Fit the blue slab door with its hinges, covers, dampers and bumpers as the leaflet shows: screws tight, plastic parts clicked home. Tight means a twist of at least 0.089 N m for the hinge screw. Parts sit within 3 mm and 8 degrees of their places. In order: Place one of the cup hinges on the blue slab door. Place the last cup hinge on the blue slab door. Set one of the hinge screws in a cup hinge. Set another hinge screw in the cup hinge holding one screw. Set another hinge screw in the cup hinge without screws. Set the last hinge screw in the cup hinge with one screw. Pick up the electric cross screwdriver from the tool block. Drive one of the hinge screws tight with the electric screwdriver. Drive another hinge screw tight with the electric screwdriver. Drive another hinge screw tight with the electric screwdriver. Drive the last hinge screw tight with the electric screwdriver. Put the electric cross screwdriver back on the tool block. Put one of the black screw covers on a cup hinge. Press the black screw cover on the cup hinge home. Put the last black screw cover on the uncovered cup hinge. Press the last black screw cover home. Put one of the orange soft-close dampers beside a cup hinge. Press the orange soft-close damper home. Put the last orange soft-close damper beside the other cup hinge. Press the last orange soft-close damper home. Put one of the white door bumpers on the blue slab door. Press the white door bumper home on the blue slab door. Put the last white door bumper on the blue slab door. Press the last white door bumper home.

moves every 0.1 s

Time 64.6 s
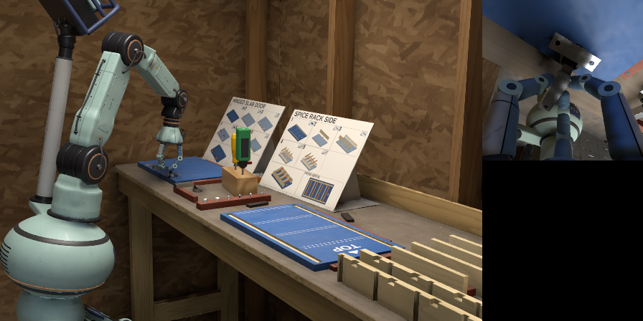C511 R429623839487599493554500416018t500479647i512508645m488509644e405515776

R496499499503505495500t500512495i499492498m501492498
hold
Rm500492499
hold
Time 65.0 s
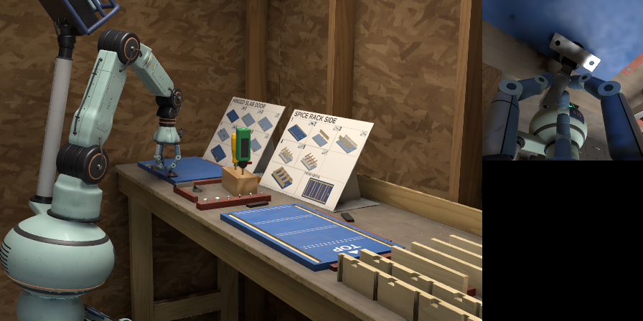C511 R428623838492600496550500413018t500479647i513508645m488508644e403514774

hold
R500500500501500500500
R500501499503501500500
R500502499503502500500
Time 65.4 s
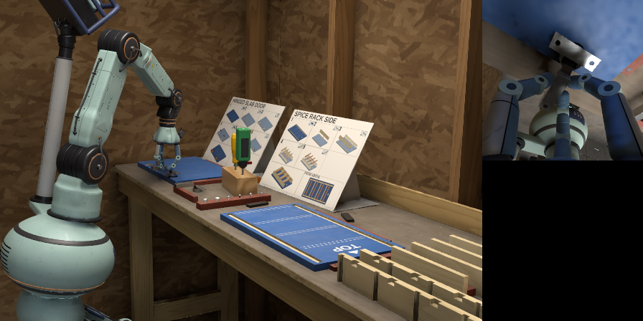C511 R428623838492600498549502413018t500479647i513508645m487508645e403513773

R501502499503501500500t500513494i500492498m500492498
R501502499503501499500
hold
R500501500501500499500
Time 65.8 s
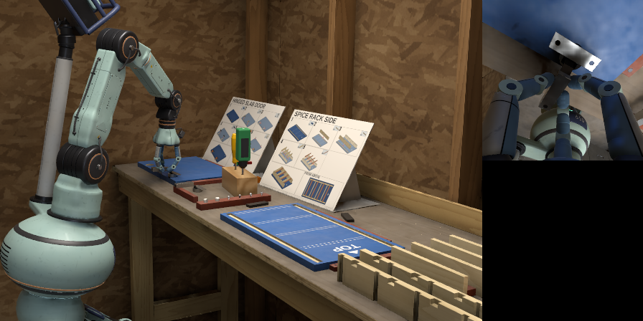C511 R428624838492600502548505412018t500479647i513508645m488508645e402513771

R501501501
R500502500501500499500
R499502500501500498500
R499502499501500498500
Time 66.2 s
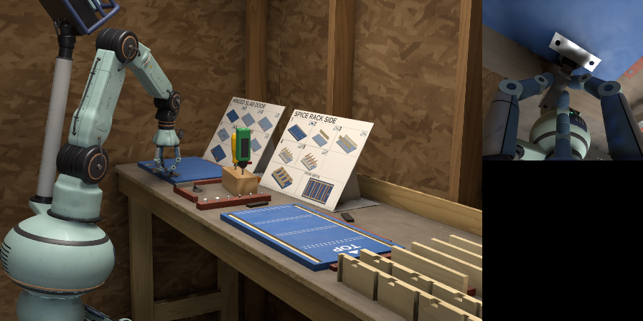C511 R428625838494600503548505412018t500479647i513508645m487508645e402512771

R499502499501500498500
hold
hold
R500502500501500499500
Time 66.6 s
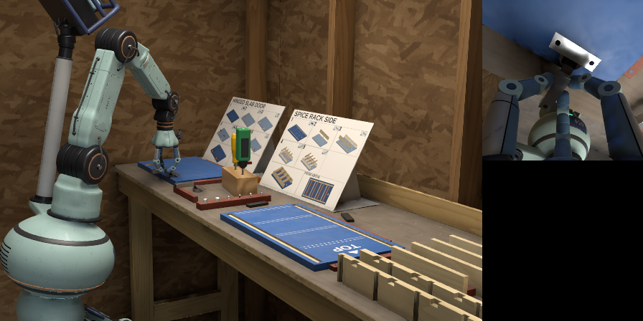C511 R428625838496600504548505412018t500479647i513508645m487508645e402512770

R499504500501500498500
R499504500501500498500
R499503500501500498500
R500502500
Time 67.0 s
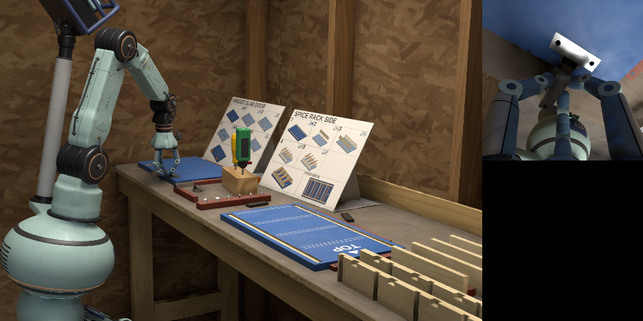C511 R428627838499600505548505413018t500479647i513508645m487508645e401512770

hold
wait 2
Rt500507497i500496499m500496499
Rt500501500i499500500m501500500
Rt500498500i502501500m498501500
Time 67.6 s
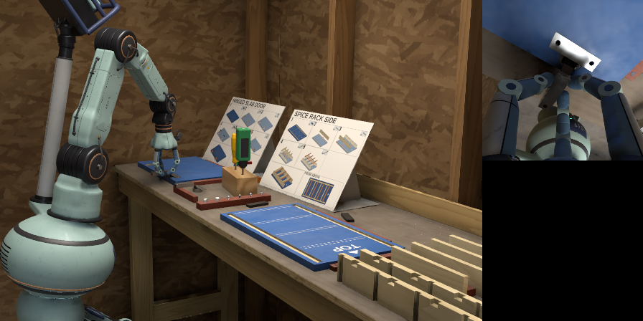C511 R428627838499600505548505413019t500478647i513508645m488509645e401512770

Rt500496500i504502500m496502500
Rt500491499i511505500m489505500
Rt500491499i513506501m488505501
Rt500496500i509504502
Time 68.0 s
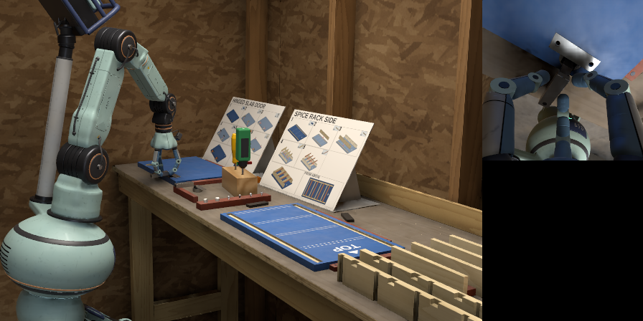C511 R428627838499600505548505413037t500470647i521513645m479513645e401512770

Rm495502501
R500494500t500501500m498501501
R500482499
R504473493
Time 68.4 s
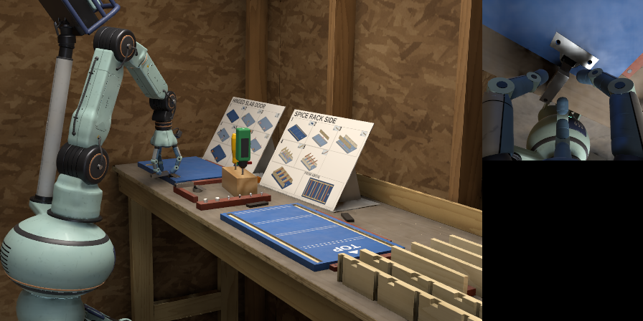C511 R428624838499600505548505413044t500470647i526515647m474515646e400511768

R512470483
R519474473499500500500
R522482468498500500500
R524491466
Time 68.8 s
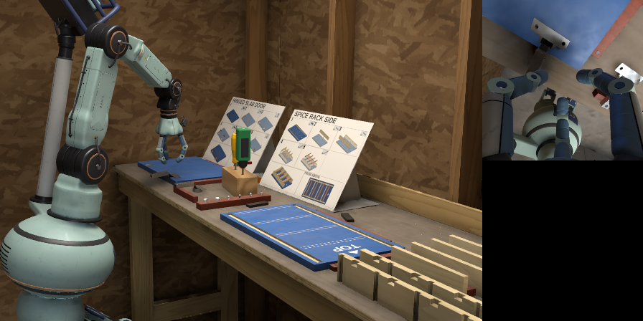C511 R435613827499600505548505413044t500470647i526515647m474515646e396508759

R524498464498500499500
R524503463497500499500
R523505462
R523510464498500499500
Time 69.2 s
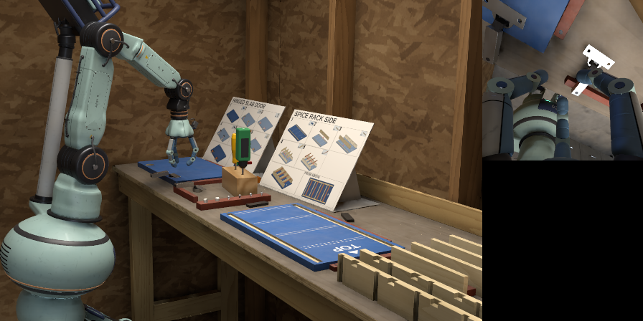C511 R446613811499600503548503413044t500470647i526515647m474515646e393508755

R522517467497500499500
R516517476
R507509489
R501502498
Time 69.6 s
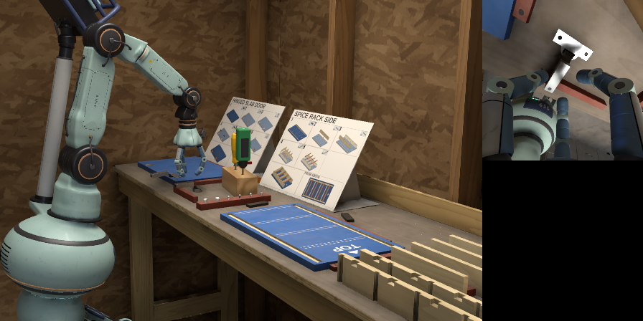C511 R453619801500600501548501412044t500470647i526515647m474515646e395508756

hold
hold
R500512501
R500523501
